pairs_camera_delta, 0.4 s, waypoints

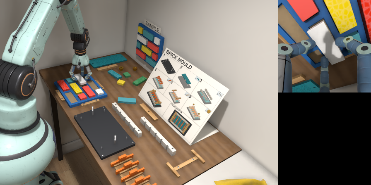R -321 -86 1438, -9 81 58, -89 -33 31, 43, tips 0 -28 146, 28 16 147, -24 14 146. Base. Camera 844, 9 -81 -58

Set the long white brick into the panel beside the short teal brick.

position x=+0 y=+6 z=+4 rotation rx=+0.0 ry=-0.4 rz=-0.3 grip=-15 thumb thumb_x=+0 thumb_y=+3 thumb_z=-1 index index_x=-7 index_y=-3 index_z=-2 middle middle_x=+3 middle_y=-1 middle_z=-1 | base forward=+0 left=+0 turn_left=+0.0
